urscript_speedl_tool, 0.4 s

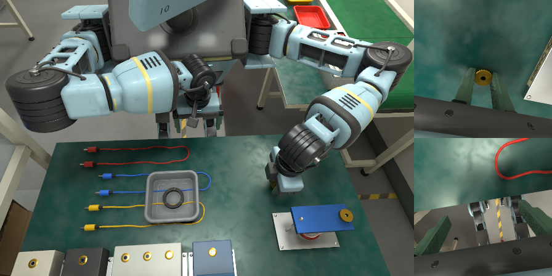R -13 597 436, 1 100 0, -99 1 -11, 110. L 204 630 262, 0 100 0, 7 0 -100, 25. Base. Camera 644, 2 83 55, 100 -2 0

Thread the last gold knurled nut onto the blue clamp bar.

speedl(in_tool([0.000, 0.000, 0.000, 0.00, 0.00, 0.00]), a=5) # right
rq_move(0) # right
speedl(in_tool([0.000, 0.001, -0.073, 0.02, -0.01, -1.04]), a=5) # left
rq_move(255) # left
set_base([0.000, 0.000, 0.000])
